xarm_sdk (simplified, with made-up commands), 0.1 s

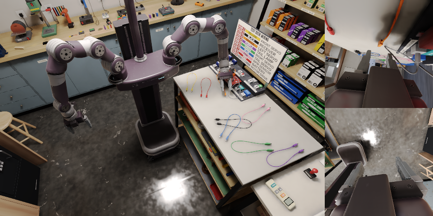R 238 -498 121, 0 0 -100, 0 -100 0, 94. L 283 511 55, 71 -20 -68, 26 97 -2, 46. Base. Camera 968 -181 978, -61 17 -78, 36 93 -8
right.set_servo_cartesian([237.7, -498.3, 121.1, -179.9, 0.1, 0.0])
right.set_gripper_position(850)
left.set_servo_cartesian([283.0, 510.5, 55.4, -178.5, 47.1, 166.2])
left.set_gripper_position(414)
base.move(0.0, 0.0, 0.0)

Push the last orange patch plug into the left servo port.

right.set_servo_cartesian([237.8, -498.4, 121.0, -180.0, 0.1, 0.0])
left.set_servo_cartesian([282.7, 509.6, 44.7, -179.1, 46.9, 166.0])
base.move(0.1, 0.0, 0.0)
